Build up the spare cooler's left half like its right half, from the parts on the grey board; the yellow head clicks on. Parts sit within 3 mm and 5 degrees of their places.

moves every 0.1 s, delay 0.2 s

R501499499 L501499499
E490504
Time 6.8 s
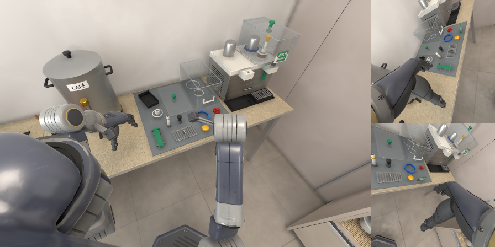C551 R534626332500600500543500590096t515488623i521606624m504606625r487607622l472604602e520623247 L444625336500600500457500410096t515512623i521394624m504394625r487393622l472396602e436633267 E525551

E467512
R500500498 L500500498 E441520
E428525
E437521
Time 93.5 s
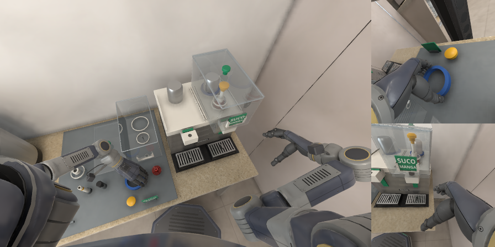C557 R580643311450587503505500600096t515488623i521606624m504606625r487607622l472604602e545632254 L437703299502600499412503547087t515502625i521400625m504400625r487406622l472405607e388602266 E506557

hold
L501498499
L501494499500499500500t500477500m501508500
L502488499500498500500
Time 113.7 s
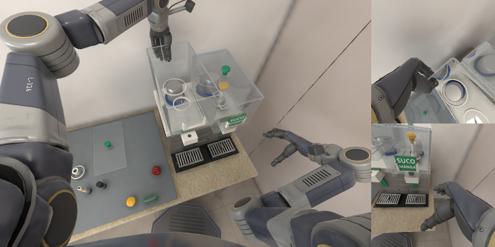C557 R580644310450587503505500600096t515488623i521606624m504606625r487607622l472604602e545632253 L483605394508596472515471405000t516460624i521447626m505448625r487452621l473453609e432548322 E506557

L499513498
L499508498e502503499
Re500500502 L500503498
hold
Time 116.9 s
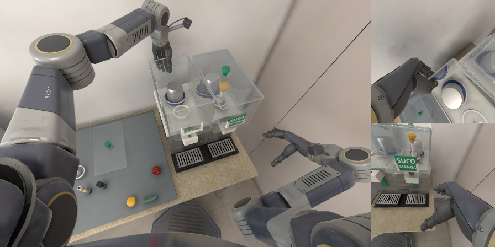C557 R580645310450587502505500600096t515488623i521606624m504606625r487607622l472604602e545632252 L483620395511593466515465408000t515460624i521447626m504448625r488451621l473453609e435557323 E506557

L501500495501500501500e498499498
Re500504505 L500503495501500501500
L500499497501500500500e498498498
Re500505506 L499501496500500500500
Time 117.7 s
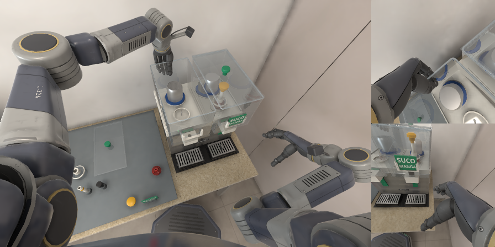C557 R580644310450587502505500600096t515488623i521606624m504606625r487607622l472604602e545632252 L483621393508597476516475405000t515460624i521447626m504448625r488452621l473453609e429555322 E506557

hold
hold
L500499498502500500500t500474488i499518492m500503499r501504498
Lt500501500i500501500m500501500r500501500
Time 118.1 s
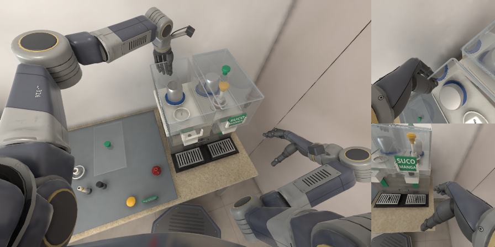C557 R580643310450587503505500600096t515488623i521606624m504606625r487607622l472604602e545632253 L483621393508597476516475405000t515460624i521447626m504448624r488452621l473453609e429555322 E506557

L499499498t500501500i501498500m500498500r500498500l500498500
Lt501502500i501497500m500497500r500497500l500497500
Lt500502500i501496500m500496500r500496500l499496500
L500499498499500500500t500507500i501490499m500492500r500491500l499488501
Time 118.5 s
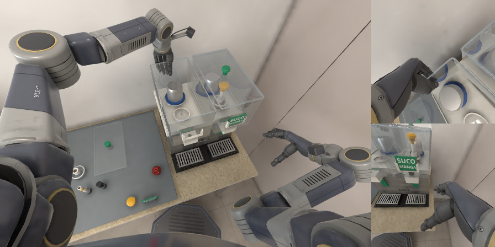C557 R580643310450587503505500600096t515488623i521606624m504606625r487607622l472604602e545632253 L483621394508597478516477404001t515463624i520446626m504448625r488451621l473453609e429555322 E506557

Lt500514500i501486499m500486500r500487500l499479501
Lt500511500
Lt500506500i500494500r500489501l500490500
Li500499500l501496499
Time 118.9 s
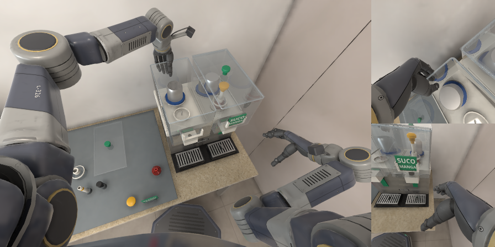C557 R580643311450587503505500600096t515488623i521606624m504606625r487607622l472604602e545632254 L483620394508597477516476404017t515469624i521436625m504439625r488441621l472440610e429555322 E506557

hold
hold
Ll500499500
hold
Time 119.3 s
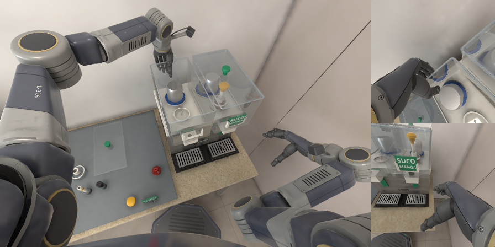C557 R580643311450587503505500600096t515488623i521606624m504606625r487607622l472604602e545632254 L483621393508597477516476404029t515476624i521431625m504431625r488431622l473429609e429555322 E506557

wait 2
L499496498
L499491498e502492500
L500481499
L500471499
L498462496
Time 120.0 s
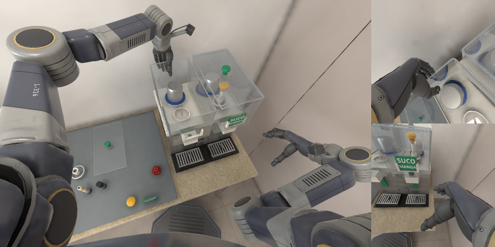C557 R580643311450587503505500600096t515488623i521606624m504606625r487607622l472604602e545632254 L483618393508597477516476404029t515476624i521431625m504431625r488431622l473428609e429553322 E506557

L494456491
L488459483e485477491
L482468475e476478487
L479479471e471484484
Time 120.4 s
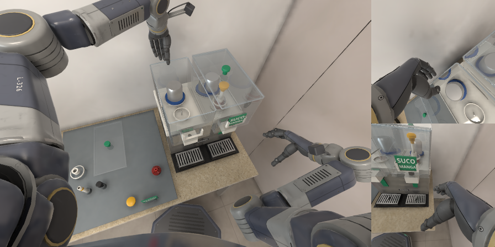C557 R580643311450587503505500600096t515488623i521606624m504606625r487607622l472604602e545632254 L482601391508597477516476404029t515476624i521431625m504431625r488431622l473428609e427545320 E506557

L479490471e472490484
L482498476e477497487
L488501483e483505492
L493502490
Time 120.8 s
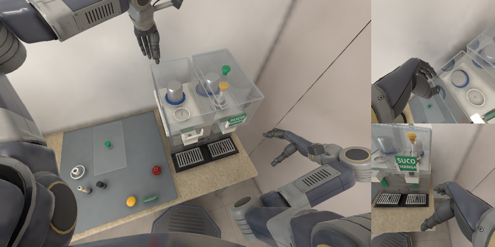C557 R580643311450587503505500600096t515488623i521606624m504606625r487607622l472604602e545632254 L473594380508597478516477404029t515476624i521431625m504431625r488431622l473428609e415538314 E506557

L498501495
hold
hold
L500499499
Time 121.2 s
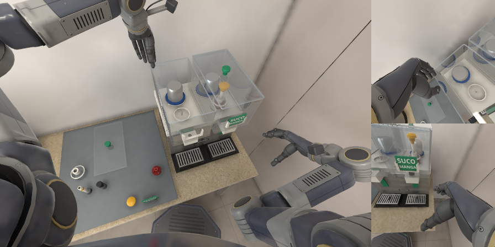C557 R580643311450587503505500600096t515488623i521606624m504606625r487607622l472604602e545632254 L470595376508597477516476404029t515476624i521431625m504431625r488431622l473428609e410539311 E506557

hold
hold
L500500501
hold
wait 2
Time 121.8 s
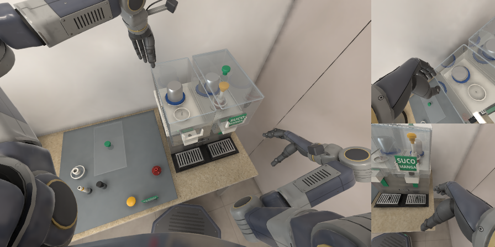C557 R580643311450587503505500600096t515488623i521606624m504606625r487607622l472604602e545632254 L470595377508597477516476404029t515476624i521431625m504431625r488431622l473428609e410539311 E506557

hold
Le500510503
Le499520505
Le499524505
Le500520504
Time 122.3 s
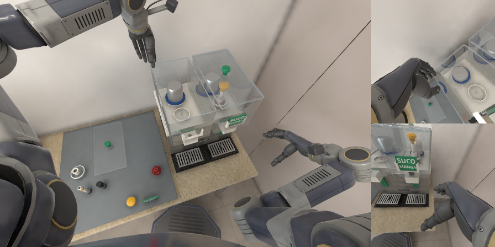C557 R580643311450587503505500600096t515488623i521606624m504606625r487607622l472604602e545632254 L470594377508597477516476404029t515476624i521431625m504431625r488431622l473428609e410541312 E506557

hold
L500499498
hold
hold
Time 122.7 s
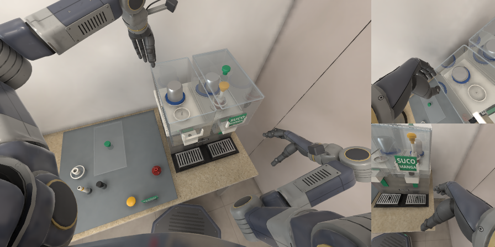C557 R580643311450587503505500600096t515488623i521606624m504606625r487607622l472604602e545632254 L470594377508597477516476404029t515476624i521431625m504431625r488431622l473428609e409548313 E506557

hold
B499501500
B496509500
B491521499
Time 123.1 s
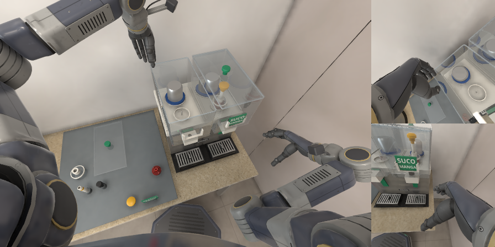C557 R580643311450587503505500600096t515488623i521606624m504606625r487607622l472604602e545632254 L470594377508597477516476404029t515476624i521431625m504431625r488431622l473428609e409548313 E506557

B486534498
B482544498
B479551498
B477555497
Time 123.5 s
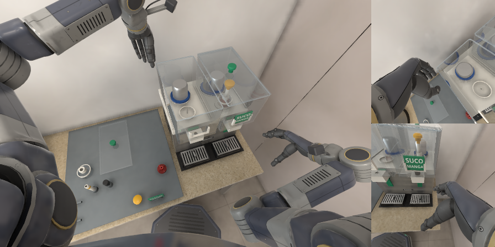C557 R579644310450586502505500600096t515488623i521606624m504606625r487607622l472604602e545632253 L469594376507597477516476404029t515476624i521431625m504431625r488431622l473428609e409548312 E506557

B476555497
B478552498
B481546498
B485537498
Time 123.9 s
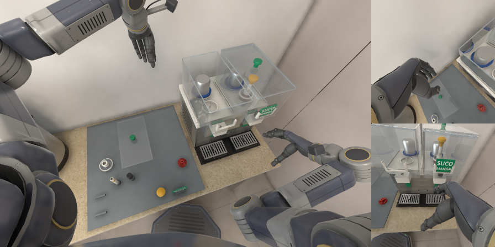C557 R581643311450587503505500600096t515488623i521606624m504606625r487607622l472604602e549632255 L471594377508597477516476404029t515476624i521431625m504431625r488431622l473428609e413548314 E506557

B489526499
B494513500
hold
hold
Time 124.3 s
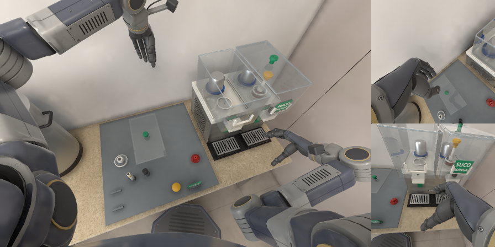C557 R581643311451587503505500600096t515488623i521606624m504606625r487607622l472604602e548632255 L471594377508597477516476404029t515476624i521431625m504431625r488431622l473428609e413548314 E506557

hold
hold
hold
hold
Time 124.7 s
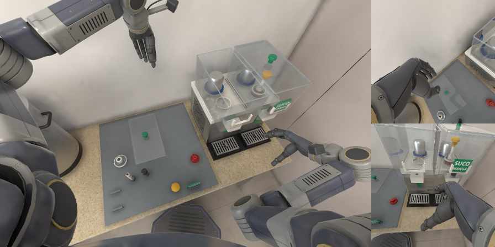C557 R580644311450586503505500600096t515488623i521606624m504606625r487607622l472604602e544632254 L470594377507597477516476404029t515476624i521431625m504431625r488431622l473428609e408548313 E506557

hold
hold
hold
Lm500499501
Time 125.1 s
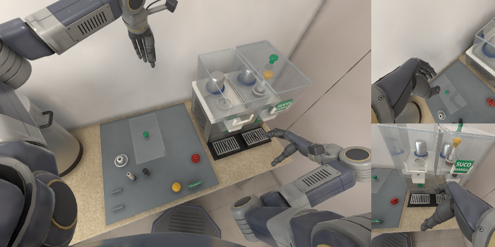C557 R580643311450587503505500600096t515488623i521606624m504606625r487607622l472604602e546632254 L470594377508597477516476404029t515476624i521431625m504431625r488431622l473428609e410548313 E506557

Lt500502501i500498501m500501500
Lt500510502i499488502m500509494r500505497l500502500
Lt500522501i497476501m501520477r501522483l503516494
Lt500530499i495470498m502523459r501528465l507531477
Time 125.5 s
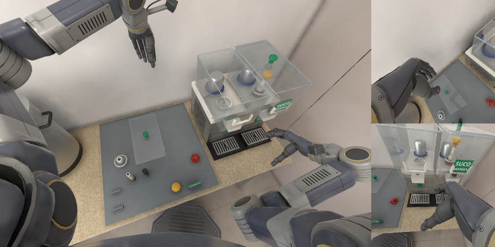C557 R580643311450587503505500600096t515488623i521606624m504606625r487607622l472604602e545632254 L470594377508597477516476404031t515477625i521429626m504432625r488431622l473428609e409548313 E506557

Lt500526497i495477496m501514460r502521452l506529459
Lt500516497i498488497r501508467l503514460
Li499496498m501501491
Lm500500496r500501496
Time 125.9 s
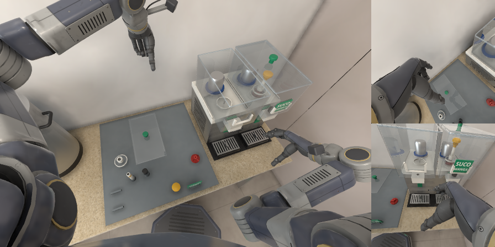C557 R580643311450587503505500600096t515488623i521606624m504606625r487607622l472604602e545632254 L470594377508597477516476404067t515508624i516397624m506456580r490461577l479462576e409548313 E506557

Lm500500498r500500498l500499497
Li500499500r500500498
hold
Lr500499499
Lr500499499
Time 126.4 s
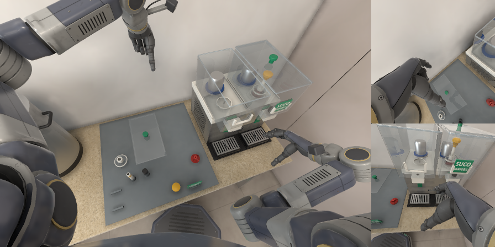C557 R580643311450587503505500600096t515488623i521606624m504606625r487607622l472604602e545632254 L470594377508597477516476404072t515512623i515394623m506456574r490461568l479461560e409548313 E506557

hold
Lr500499499
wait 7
R505497501 L499503494500502500500
R513495504 L497508488500505499500t500496501i500510502
R523492509 L495515480500509499500t500488501i500519502
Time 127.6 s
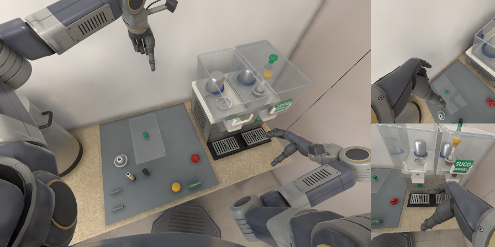C557 R580643311450587502505500600096t515488623i521606624m504606625r487607622l472604602e545632254 L470594377508597477516476404072t515512623i515394623m506456574r490460566l479461560e409548313 E506557

R531488514e524487538 L493521473500512499500
R539484517e539488528 L492527468499515498500t500487500i500512500
R543483517e546488519 L491531464499516497500t500488500i500512500
R546482518e546483520 L491534461499518497500t500487500i500511500
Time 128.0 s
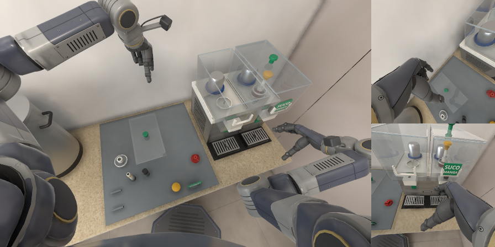C557 R592639316450586502505500600096t515488623i521606624m504606625r487607622l472604602e551628267 L468602367506597476501476403051t515501624i515412625m506456574r490460566l479461560e402552308 E506557

R547480520e544476525 L491536460499519498500t500487500i500505500
R545480525 L490537460499519498500t500498500i500503500e480525472
R543480529500500499500 L490538461499519498500t501483498i502519496m500500498r500500498l500500498e481523470
R540480532500499499500 L490538461499519497500t500497500i500502500m501500500r500500499l500501500
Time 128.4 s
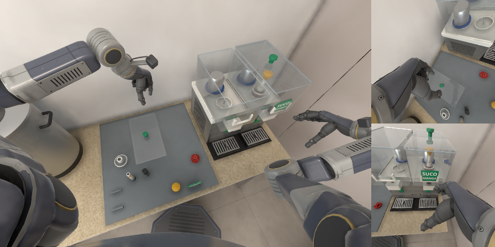C557 R612631325450586502505500600096t515488623i521606624m504606625r487607622l472604602e571620277 L463618351502596473473475407031t515486624i515423625m506456574r490460566l479461560e390563298 E506557

R536480535 L490539461498519497500t500498500i499500500m500500501
R530481535 L490539462499519498500i498491502m500500501r500500501
R525484532 L490540463499519498500l501500500e492518471
R517489525 L491541464499519498500e494515473
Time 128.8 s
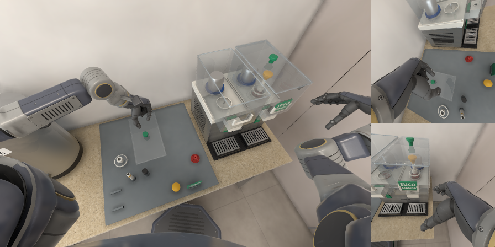C557 R629622339450586501503501600096t515488623i521606624m504606625r487607622l472604602e588604285 L458635334498596471447475419023t515481624i515428625m506457574r490460565l478462560e382574283 E506557

R509493517 L491541465499520498500
R503496508 L491542466499520497500
R500498502 L491544468499519497500
L492546472499518498500
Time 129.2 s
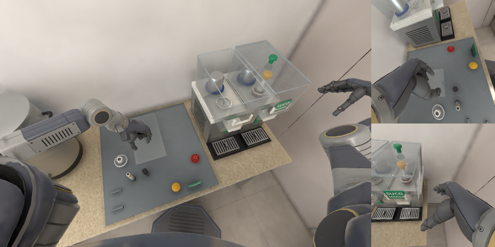C557 R637618349450587501503501600096t515488623i521606624m504606625r487607622l472604602e597591288 L454654319492596472425476439025t515481624i515425626m506457574r490460566l479461560e379582270 E506557

L493546476499518498500e505514496
L495541482500515498500
L497534488500511499500
L498524492500507500500
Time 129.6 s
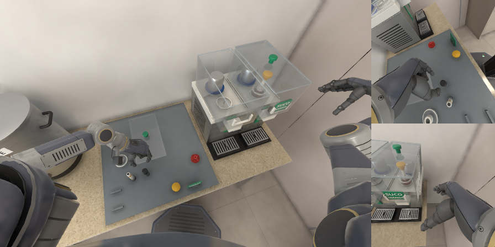C557 R637618349450587502504500600096t515488623i521606624m504606625r487607622l472604602e598591288 L451674308489596473410478462025t515481624i515425626m506457574r490460566l479461560e381590264 E506557

R499499499 L499514496
L499506498500501500500
L500502499
hold
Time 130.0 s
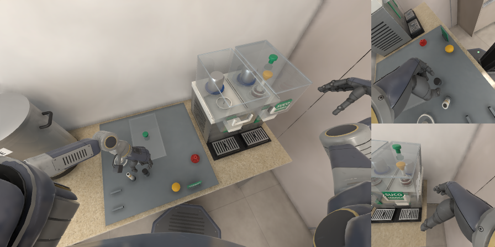C557 R637618349450587502504500600096t515488623i521606624m504606625r487607622l472604602e598591288 L450683305487596474407479470025t515481624i515425626m506457574r490460566l479461560e383594264 E506557

hold
L500502500
L500505501
L500510501
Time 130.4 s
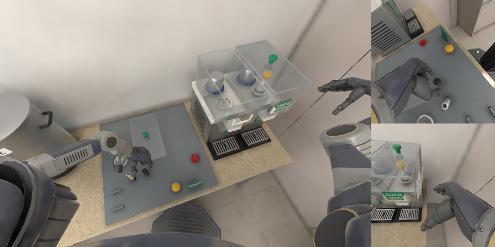C557 R637618349450587502504500600096t515488623i521606624m504606625r487607622l472604602e598591288 L450684305487596473407479470025t515481624i515425626m506457574r490460566l479461560e383595264 E506557

L501514501501501499500
L501516500
L500515499
L500511499
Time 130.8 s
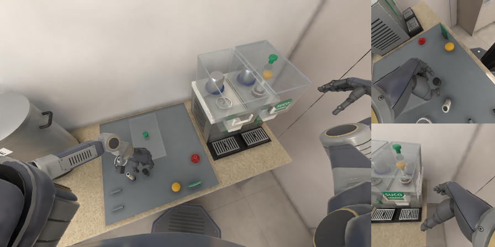C557 R637618349450587502504500600096t515488623i521606624m504606625r487607622l472604602e598591288 L451689306487596474407480470025t515481624i515425626m506457574r490460566l479461560e385598265 E506557

L499507499
hold
L500501499
Lt500495500i500506499
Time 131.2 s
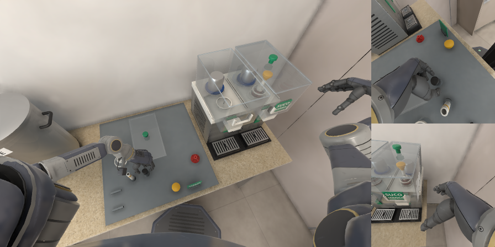C557 R637618349450587502504500600096t515488623i521606624m504606625r487607622l472604602e598591288 L451693306487596474407480471025t515481624i515425626m506457574r490460566l479461560e387601265 E506557

Li500507499
Lt500495500i500506500
Lt500496500i500504500
Lt500497500i500505500
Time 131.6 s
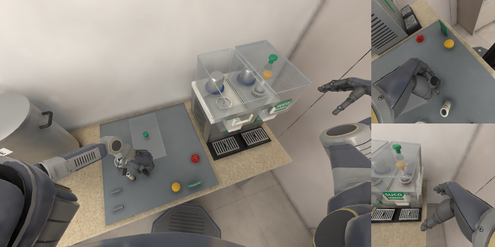C557 R637618349450587502504500600096t515488623i521606624m504606625r487607622l472604602e598591288 L451693306487596474407480470019t515477624i515430625m506457574r490460566l479461560e387601265 E506557

Lt499497500i500506500
Lt499496500
Lt500499500i500502500
Lt501488497i502512496m500500498r500500498l500499499
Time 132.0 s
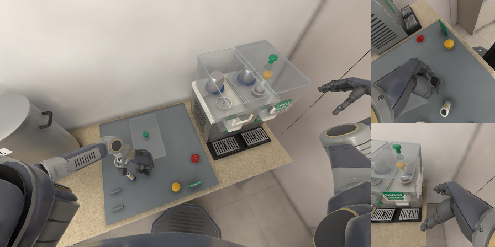C557 R637618349450587502504500600096t515488623i521606624m504606625r487607622l472604602e598591288 L451693306487596474407480470014t515474624i515434626m506457574r490460566l479461560e387601265 E506557

Lt503477493i504523491m500500497r500500497l500500497
Lt504470489i506529487m500500497r500500497
Lm500500497r500500497l501500497
Lt503473490i505526489m500500497r500500497
Lt502481495i504519494m500500497r500500497l501499498
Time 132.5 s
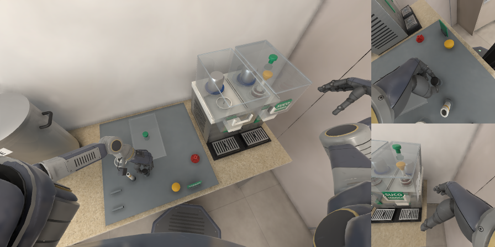C557 R637618349450587502504500600096t515488623i521606624m504606625r487607622l472604602e598591288 L451693306487596474407480470010t515472624i515437625m506456571r490460563l479461557e387601265 E506557

Lt501487497i502514496m500500497r500500497l500500498
Lm500500497l500500498
Lm500500497r500499497l500500498
Lm500500497l500499498
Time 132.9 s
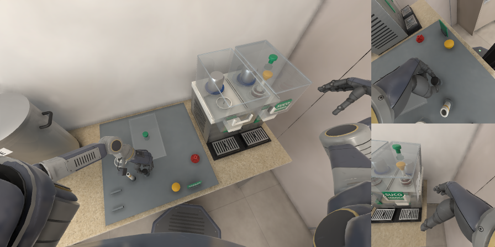C557 R637618349450587502504500600096t515488623i521606624m504606625r487607622l472604602e598591288 L451693306487596474407480470011t515472624i515436625m507456567r490460560l479461554e387601264 E506557

L499500499
Lm500499498r499499499l500499499
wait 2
L499496499r500499499l500499499
L499492499
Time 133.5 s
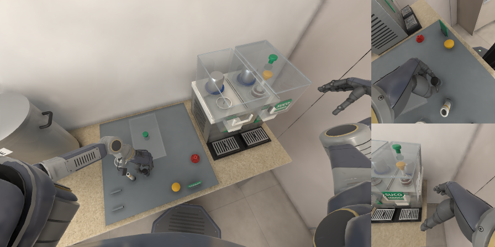C557 R637618349450587502504500600096t515488623i521606624m504606625r487607622l472604602e597591288 L451693306487596474407480470012t515472624i515436625m507455563r490458557l478459552e387601264 E506557

L501484499e494490504
L503476501
L508467503500499500500
L512459505
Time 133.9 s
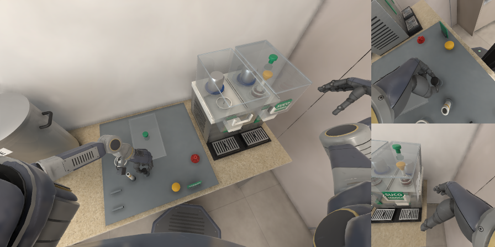C557 R637618349450587502504500600096t515488623i521606624m504606625r487607622l472604602e598591288 L451690306487596474407480470012t515472624i515436625m507455563r490458556l478458551e385598265 E506557

L517453507
L521451509500499500500
L523451510e500482525
L524451511t502483495i503517494r500499500
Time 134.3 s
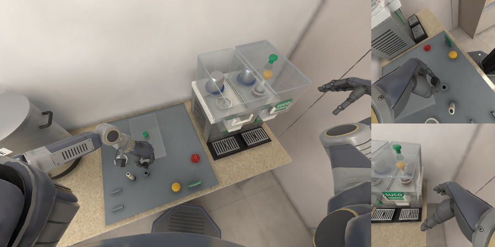C557 R637618349450587502504500600096t515488623i521606624m504606625r487607622l472604602e598591288 L456672308488596475407480469012t515472624i515436625m507455563r490458556l478458551e383592268 E506557

L525451511499499500500t502480494i503520493
L526452511t503477492i504523491
L527453511500499500500t503474491i505526490e511481534
L527453512t503471489i505528488e514479535
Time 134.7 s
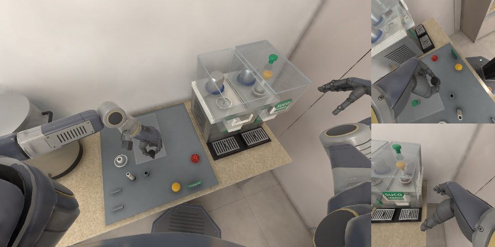C557 R637618349450587502504500600096t515488623i521606624m504606625r487607622l472604602e598591288 L467651313488596474407479468011t515472624i515436625m507455563r490457556l478458551e384584280 E506557

L528454513500499500500t503471488i506530487e517479535
L529455513e520479534
L530456514500499500500t503471489e523478533
L531456514e527478532
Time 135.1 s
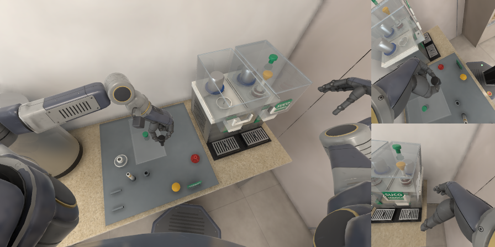C557 R637618349450587502504500600096t515488623i521606624m504606625r487607622l472604602e598591288 L479630319488596474408479467010t516471624i516436625m507455563r490457556l478458551e390575294 E506557

L532457515500499499500t502479493i504523491m500499499r500500499e530477530
L534459516t501487496i502515495e533477528
L535461516500499500500t501488497e536476527
L536463517i502515496e538476523
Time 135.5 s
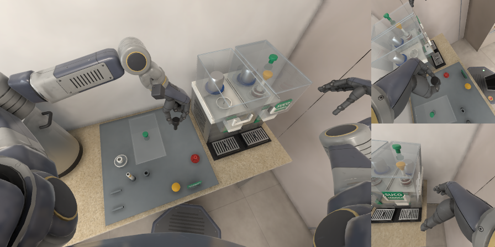C557 R636618349450587502504500600096t515488623i521606624m504606625r487607622l472604602e597591288 L493611325488596474408479466010t516471624i515436625m507455563r490457556l478458551e401565308 E506557

L539467518500499500500i502514496e542481521
L541470519e545482518
L543476519500499500500t502484496i503515495e549483515
L544482520t501486496i502514495
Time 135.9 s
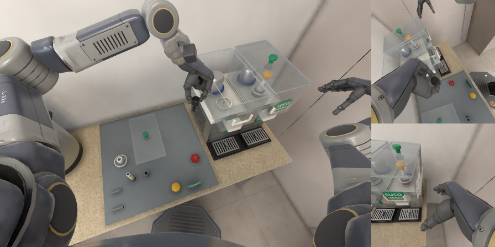C557 R636618349450587502504500600096t515488623i521606624m504606625r487607622l472604602e597591288 L510595333488596473409479465012t515473624i515436626m507454562r490457555l478458551e418555318 E506557

L545492520501499499500t502483495i503517494
L545502519501499499500t502480494i503520493
L542515517t502477492i504523491e548505502
L538526515500499500500t502474491i504526490e545510499
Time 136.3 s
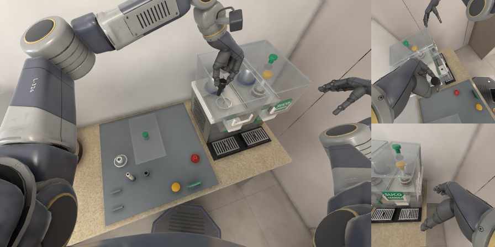C557 R636618349450587502504500600096t515488623i521606624m504606625r487607622l472604602e597591288 L530587342488595473409479464012t516472624i515436625m507454562r490457555l478458551e440550323 E506557

L530537510501498500500t503472489i506528488e533517498
L522544505t503471489i506530487e524522498
L514547501501499499500e515524499
L508547498e511525499
